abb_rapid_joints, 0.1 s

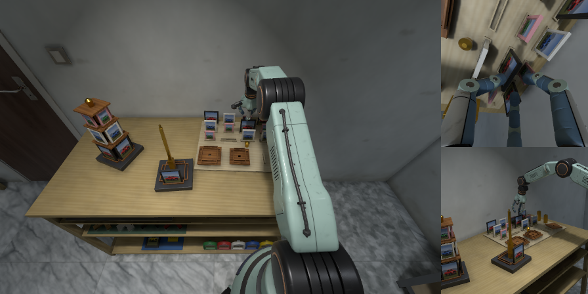R joints 32 57 53 2 50 3, 619 -400 156, 22 -16 -96, 77 -57 27, 32, tips 0 -24 146, 21 12 146, -21 12 146. Torso joints 312. Base. Head -34 47. Camera 35 165 764, 56 -38 -74, -56 -83 0
MoveAbsJ [32.3,57.1,53.3,2.0,49.5,3.4], vmax, fine, tool0;
g_MoveTo 32.0;
Set_thumb [0.0,-24.0,146.4];
Set_index [20.8,12.3,146.5];
Set_middle [-20.7,12.0,146.4];
Set_torso [312.0];
Set_base [0.0,0.0,0.0];
Set_head [-34.0,47.3];

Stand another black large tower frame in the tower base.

MoveAbsJ [33.4,61.8,46.3,2.3,51.3,2.2], vmax, fine, tool0;
g_MoveTo 32.2;
Set_index [20.8,12.4,146.4];
Set_middle [-20.9,12.0,146.3];
